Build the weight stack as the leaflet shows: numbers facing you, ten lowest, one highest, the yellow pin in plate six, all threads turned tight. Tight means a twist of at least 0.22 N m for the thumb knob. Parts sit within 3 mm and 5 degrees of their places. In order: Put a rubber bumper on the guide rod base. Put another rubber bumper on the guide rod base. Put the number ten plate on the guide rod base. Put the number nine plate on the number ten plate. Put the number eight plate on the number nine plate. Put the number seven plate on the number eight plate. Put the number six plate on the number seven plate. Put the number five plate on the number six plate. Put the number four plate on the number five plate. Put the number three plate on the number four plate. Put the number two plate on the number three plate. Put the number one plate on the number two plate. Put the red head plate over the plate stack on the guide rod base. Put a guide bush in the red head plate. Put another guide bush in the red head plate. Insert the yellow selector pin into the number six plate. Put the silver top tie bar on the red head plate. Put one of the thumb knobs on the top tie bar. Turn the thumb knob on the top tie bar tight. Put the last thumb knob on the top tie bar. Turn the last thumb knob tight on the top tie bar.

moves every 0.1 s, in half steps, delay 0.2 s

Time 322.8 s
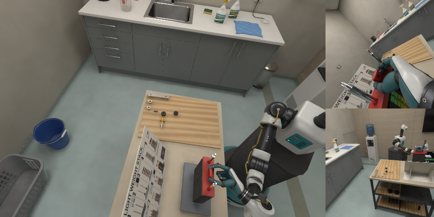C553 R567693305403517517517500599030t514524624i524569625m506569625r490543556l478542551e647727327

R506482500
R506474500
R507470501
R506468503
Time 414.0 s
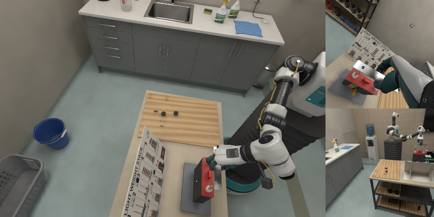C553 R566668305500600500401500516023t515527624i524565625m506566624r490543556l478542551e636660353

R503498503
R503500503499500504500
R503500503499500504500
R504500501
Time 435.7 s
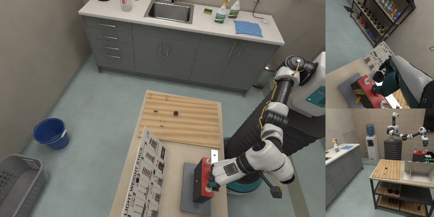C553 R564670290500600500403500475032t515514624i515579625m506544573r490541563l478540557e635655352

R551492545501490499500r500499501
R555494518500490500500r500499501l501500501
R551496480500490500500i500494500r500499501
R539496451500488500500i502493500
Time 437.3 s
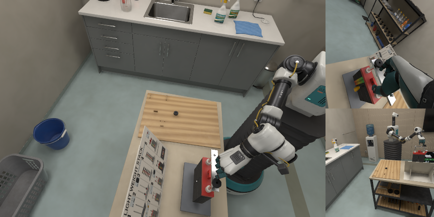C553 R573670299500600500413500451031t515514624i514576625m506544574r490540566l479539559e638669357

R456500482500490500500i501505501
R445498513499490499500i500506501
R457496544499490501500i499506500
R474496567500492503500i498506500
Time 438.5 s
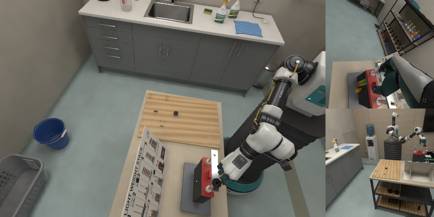C553 R575670294500600500426500433029t515514624i515572625m506544574r490540566l479539559e636668357

R450496537500490500500i500506500
R467494563499492501500
R499496561500492500500i498496500
R532496542500492500500i498491501
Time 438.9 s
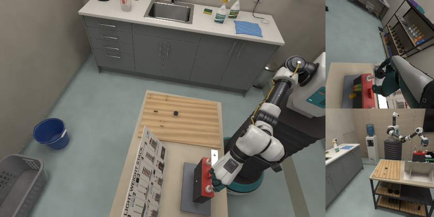C553 R566670294500600501432501427036t515514624i516586625m506544574r490540566l479539559e630664358

R552496506500490500500i499491501
R556496474500488500500i501491500
R538498450500488500500i502494500
R505500443501488499500i501502500
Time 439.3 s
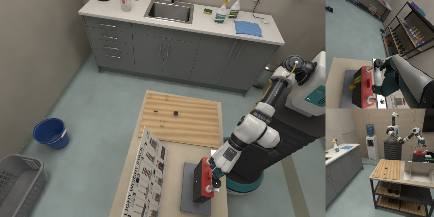C553 R570670302500600500435500424031t515514624i513577626m506544574r490540566l479539559e630670363

R468500464501490499500i501505500
R446498495500490500500i500505500
R447498529499490501500i500506500
R457496556500492503500i498505500
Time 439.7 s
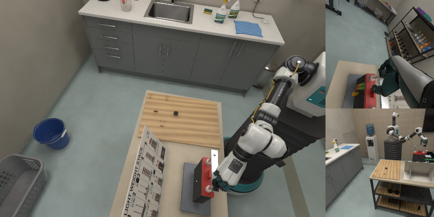C553 R570670292501600501442501418029t515514624i517574625m506544574r490540566l479539559e631665359

R488498561500492500500i498497500
R523496548500490500500i498492500
R550494515500490500500i500491500
R561494484500490500500i501490500
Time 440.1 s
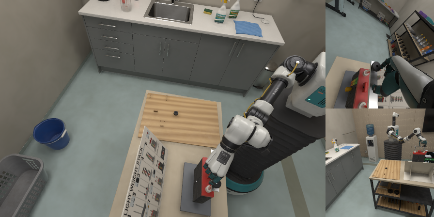C553 R563671301500600500448500415036t515514624i514587625m506544574r490540566l479539559e624666364

R546496456500488500500i502494501
R518502445501488499500
R475500459501488499500i501505501
R450500482500490500500i500505500
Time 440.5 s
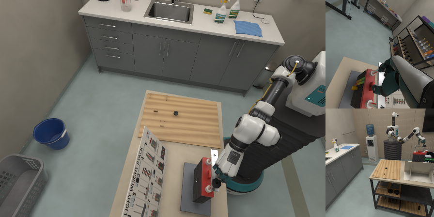C553 R572670298500600500454500411028t515514624i515571625m506544574r490540566l479539559e628669363

R452496498499494501500i500505500
R466496506i498505500
R486494506
Ri498499499
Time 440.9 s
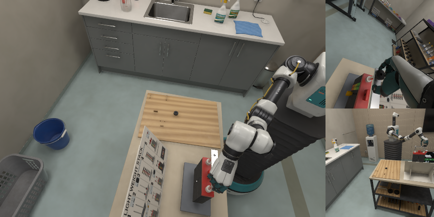C553 R565671293501600501460501408033t515514624i516581626m506544574r490540566l479539559e624661362

hold
hold
Ri500498500
hold
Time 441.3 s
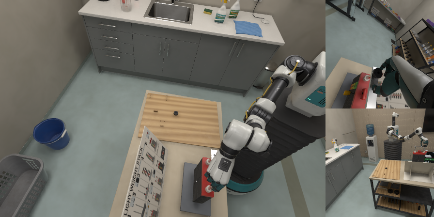C553 R563670294500600500459500409033t515514624i514581625m506544574r490540566l479539559e623660362

R503496503i501498500
R503496506i501498500
R503496511
R503496514i501497500
R502496516
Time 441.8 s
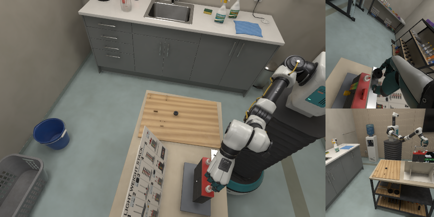C553 R563670294500600500459500409033t515514624i514581625m506544574r490540566l479539559e623660362

R500496517i501493500
R500496517
R500498517i501489500
R500498517i501488500
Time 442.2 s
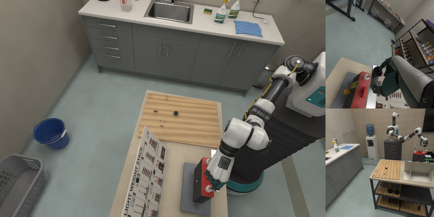C553 R563670295500600500460500409035t515514624i515585625m506544574r490540566l479539559e623662363

R503496517i501487500
R507498515i501486500
R513498513
R514498511i503489499
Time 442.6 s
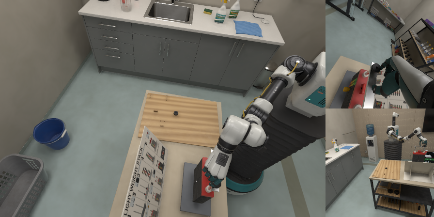C553 R562670299500600500459500409034t515514624i514583625m506544574r490540566l479539559e622663365

R516498510
R516496507i502497499
R518496504i502500500
R517496503i501502500
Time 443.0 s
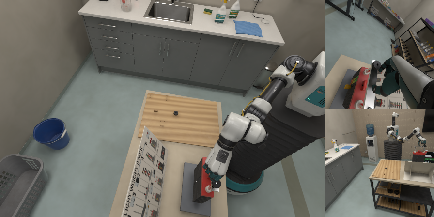C553 R563671301500600500459500409029t515514624i515573625m506544574r490540566l479539559e622666366

R518496501i501504501
R518496498i501505501
R518498496i501507501
R520498494i501508501
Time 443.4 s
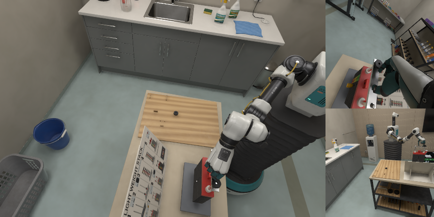C553 R565670303500600500459500409029t515514624i515572625m506544574r490540566l479539559e623667367

R520498491i501510501
R518498490i500511501
R515498487i500512500
R513498487i500513500
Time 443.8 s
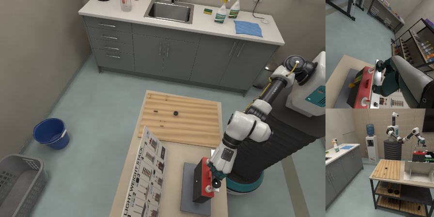C553 R568670302500600500459500409029t515514624i516572625m506544574r490540566l479539559e624669366

R511500486i500514500
R510500484i499516500
R508500483i499518500
R507498482i499519500
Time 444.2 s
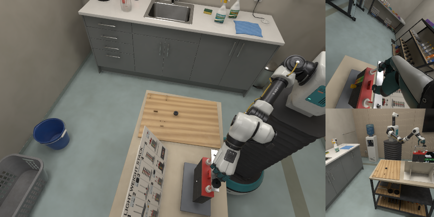C553 R570670301500600500459500409029t515514624i516572625m506544574r490540566l479539559e626669365

R505498480i499521500
R503498477i499523500
R500498477i499525500
R495500476i499527500
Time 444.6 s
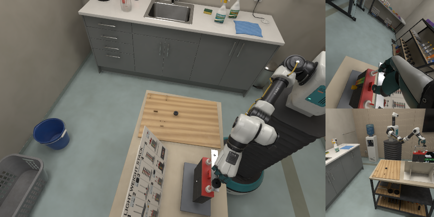C553 R571670300500600501459501409028t515514624i516571624m506544574r490540566l479539559e627668364

R500500497500500500500i499530500
R503500500i499533499
Ri499532498
Ri499530497
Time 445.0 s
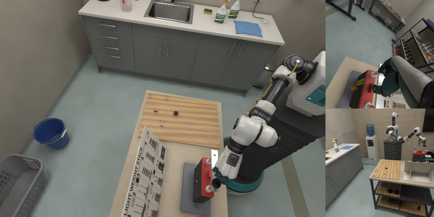C553 R571670299500600501459501409028t515514624i516571625m506544574r490540566l479539559e627667363

Ri498531497
Ri498531496
R498494487497498500500i498532496
R497478486
R497468486i499532495
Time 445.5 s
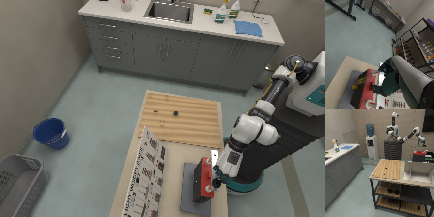C553 R572670300500600501459501409031t515514624i515576626m506544574r490540566l479539559e627668363

R497468486
Ri497509497
Ri500480503
Ri501475504
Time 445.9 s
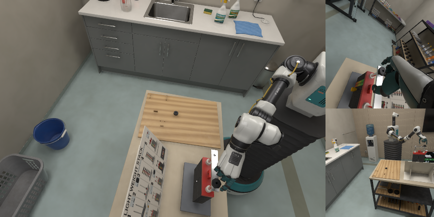C553 R571667297501600500460500408046t515514624i514607621m506544574r490540566l479539559e626665362

Ri501480502
hold
R504496499
R498496493
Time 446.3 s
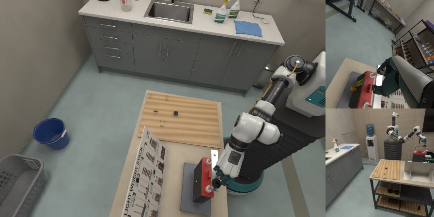C553 R571666298500600500460500408033t515514624i515581625m506544574r490540566l479539559e626666363

R484496482
R471498469
R464498465
R471500469
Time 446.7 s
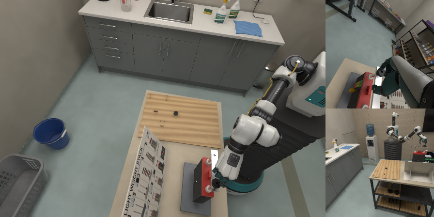C553 R569666296501600500460500408032t515514624i515580625m506544574r490540566l479539559e626664362

R486504483
R497510494i500499500
R504516501t500506500i501492500m500500499r500500499l500500499
R504516501t500500501i500498500m499500500r500500501l500499500
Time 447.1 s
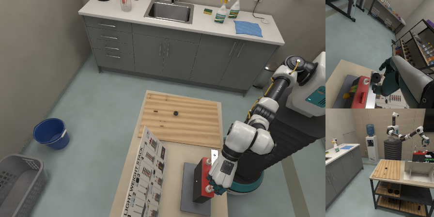C553 R564668290501600500460501408032t515514624i515580625m506544574r490540566l479539559e624655360

Rt501509499i501491499m500500499r500500499l500500499
Rt500499500i500502500m500500501r500500501l500500501
Rt500503500i500498500
Rt499510500i499491500
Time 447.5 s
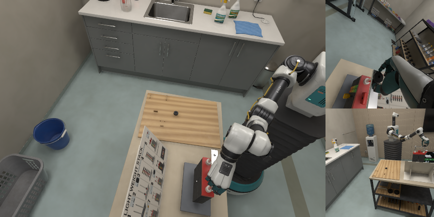C553 R564671290500600500460500408024t515520624i516573625m506544574r490540565l479539559e624658360

Rt500506499i500494499m500500499r500500499l500500499
Rt500501500i500499500m500500499r499500500l500500499
Rt501509498i501492498r500500499
Rt502521495i503480495m500500497r500500497l500500498
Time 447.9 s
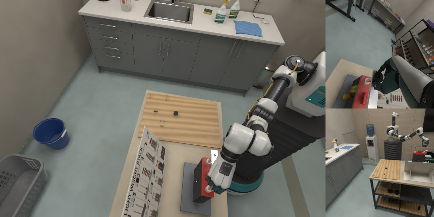C553 R564671290500600500460500408019t515523624i515570625m506544574r490540566l479539559e624658360

Rt503531489i504470489l501500497
R504496501500510500500m500500497r500500497
R503496503500524500500t503531489m500500497r500500497l501501498
R501496501500532500500i505471489m500500497r500500497l501500498
R501496501501532501500m500500497r500500497l500500498
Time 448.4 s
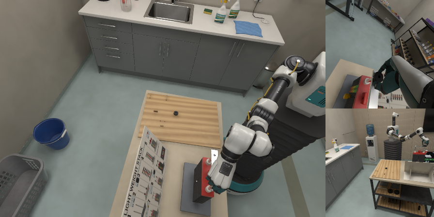C553 R564671290501600500456500410016t514525624i514568625m506544570r490540562l479539556e624658360

R501496501501532501500
R500496503500532503500t509530489m500500497r500501497l500500498
R500496503499526501500
R501496504500520500500
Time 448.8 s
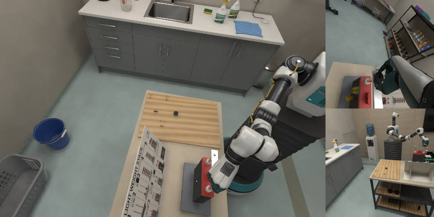C553 R564671290501600500437500422016t509525624i515568625m506544567r490540559l479540554e628660358

R501496504500514500500t512531489m500501498r499501499l500501499
R501496504501512501500
R501496504501512501500
R501496504500512500500t512531489m500501499r500501499l500501499
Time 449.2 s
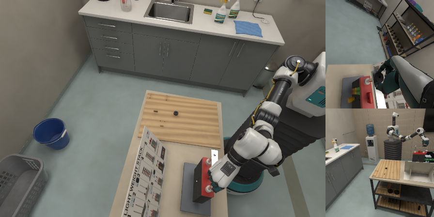C553 R564671290500600499428500430016t509525624i516568625m506544564r490541557l479540552e630660357

R501496504500512500500
R501496504500514500500t513531489r500502499l500501499
R503496503500500500500
Rt514531489
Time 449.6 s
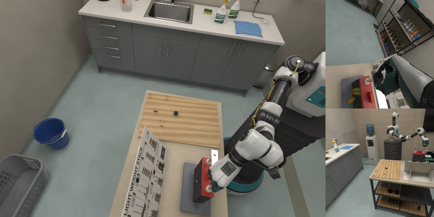C553 R564671290500600499424500435017t510525624i517568625m506545563r490542556l478541551e631661357

R503496503
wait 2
Rt512527492i502475492
Rt505512498i500489498
Rt500499500i500501500
Rt500497500i500502500
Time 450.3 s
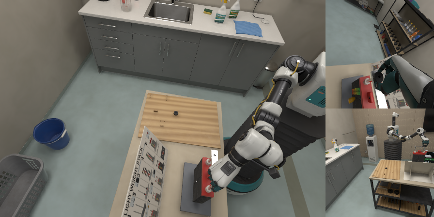C553 R564671290500600499425500434017t511525624i517568625m506546563r490543556l478542551e630661357

Rt501495500i500504500
Rt503488500i500511500m500499504r500498504l500499503
Rt503491500i498512500m500498507r500499503
Rt503495500i499506500m500498507r500498507l501498506
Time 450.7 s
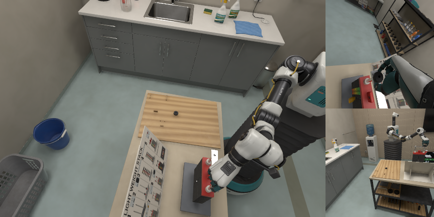C553 R564671290500600499424500435023t511521624i517572625m506545563r490543556l478542551e630660357

R504494499i499500500m500499507l501499503
R504480499r500500504l500500503
R503460503r500500502l500500502
R496446518499506501500m500500501r500500502
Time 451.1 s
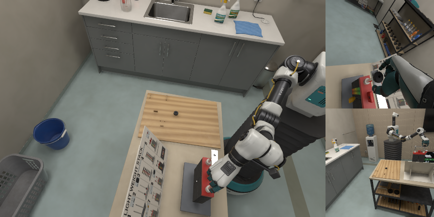C553 R564671290500600499424500435033t514514624i516581626m506543572r490541563l478540556e631660357

R485448541499516501500
R474470564499528501500l501500501
R467498582497536500500r500499501
R466526592497540500500
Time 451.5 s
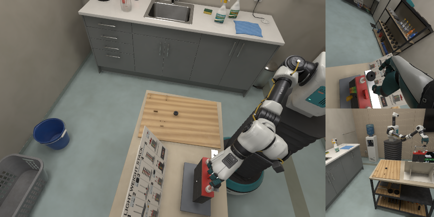C553 R561661295500600498420499440033t514514624i515580626m506543574r490541565l478540558e629657357

R466538595499540501500l500499501
R470546594499540501500
R473550594499540501500
R477552595499540501500
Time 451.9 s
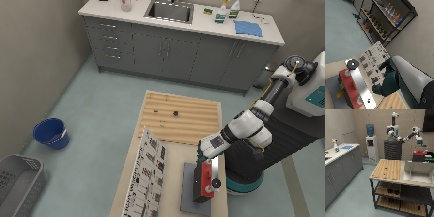C553 R554667314498600497406497465033t514514624i515580626m506543574r490540566l479539559e625667364

R477554598500538500500
R480556598500538500500
R481556596500538500500
R484558596500540500500
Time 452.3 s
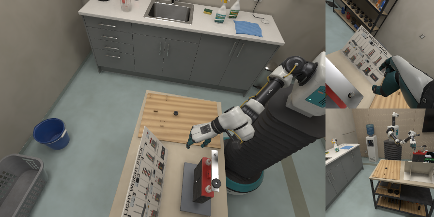C553 R548679334497600496400497492033t514514624i515580626m506543574r490540566l479539560e622680377

R486556598500540500500
R487556599500538500500
R487556599500538500500
R490556599500538500500
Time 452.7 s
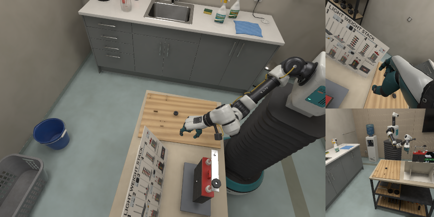C553 R545691353496600496402497520033t514514624i515580626m506543574r490540566l479539560e620689392

R491554598501538499500
R494552598501538499500
R494552600501540499500
R494554600501540499500
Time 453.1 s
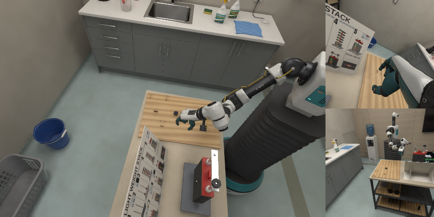C553 R542704374495600497411497545033t514514624i515580626m506543574r490540566l479539560e619694411

R496554599503540497500
R498554599503540497500
R498554599501538499500
R500554600501538499500
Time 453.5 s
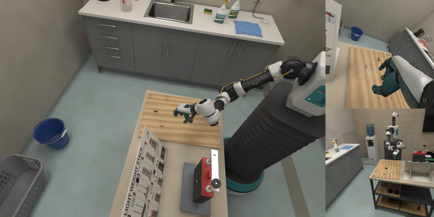C553 R541716394496600500427498568033t514514624i515580626m506543574r490540566l479539560e617693428

R501556599501540499500
R504558593500538497500
R505562589500536497500
R507560579500530497500
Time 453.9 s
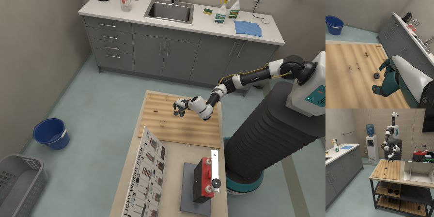C553 R540728415498600501449498586033t514514624i515580626m506543574r490540566l479539560e617689443

R506554562500524497500
R508542541499516499500
R507530524500510500500
R504516510
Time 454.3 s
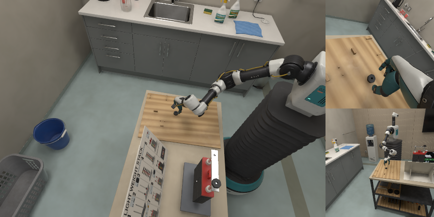C553 R541740430500600501467500594033t514514624i515580626m506543574r490540566l479539560e617686451

R503506503500502500500
R501498499
hold
hold
